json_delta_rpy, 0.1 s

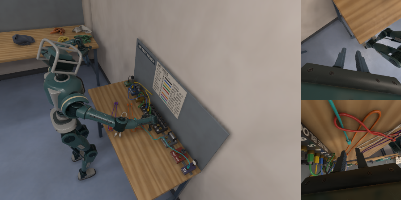R 526 -301 84, -12 69 -71, -99 -15 2, 27. L 312 415 283, 19 -22 -96, -73 -68 1, 27. Base. Camera -53 -1132 1344, 44 56 -70, 85 -51 13

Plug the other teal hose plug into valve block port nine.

{"right": {"position": {"x": 0.4, "y": 0.4, "z": -0.6}, "rotation": {"roll": 0.2, "pitch": 0.1, "yaw": -0.1}}}
